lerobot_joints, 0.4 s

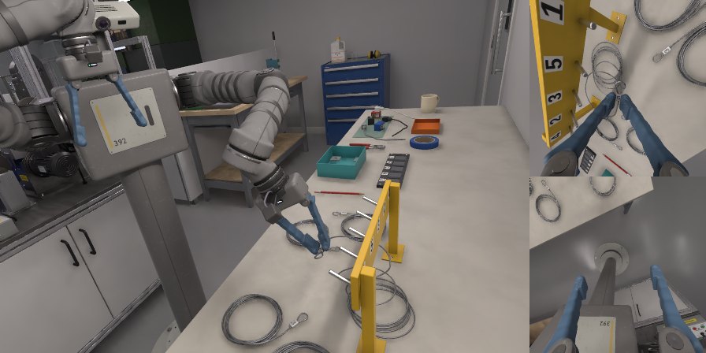R joints 115 33 -74 121 -102 129 -141, 327 -94 402, 0 0 -100, 18 -98 0, 124. L joints 91 16 -102 71 -144 101 -28, 698 148 128, 33 32 -89, -74 -49 -45, 9. Camera 1070 -213 533, -75 51 -41, 61 78 -16
{"right_j1.pos": 115.3, "right_j2.pos": 33.2, "right_j3.pos": -74.2, "right_j4.pos": 121.0, "right_j5.pos": -101.7, "right_j6.pos": 128.5, "right_j7.pos": -141.4, "right_grip.pos": 100, "left_j1.pos": 90.6, "left_j2.pos": 16.3, "left_j3.pos": -102.3, "left_j4.pos": 70.9, "left_j5.pos": -143.8, "left_j6.pos": 101.0, "left_j7.pos": -28.1, "left_grip.pos": 7}

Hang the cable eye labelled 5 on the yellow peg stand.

{"right_j1.pos": 115.3, "right_j2.pos": 33.2, "right_j3.pos": -74.3, "right_j4.pos": 121.0, "right_j5.pos": -101.7, "right_j6.pos": 128.5, "right_j7.pos": -141.4, "right_grip.pos": 100, "left_j1.pos": 92.8, "left_j2.pos": 15.1, "left_j3.pos": -104.1, "left_j4.pos": 72.4, "left_j5.pos": -145.1, "left_j6.pos": 101.6, "left_j7.pos": 0.0, "left_grip.pos": 4}
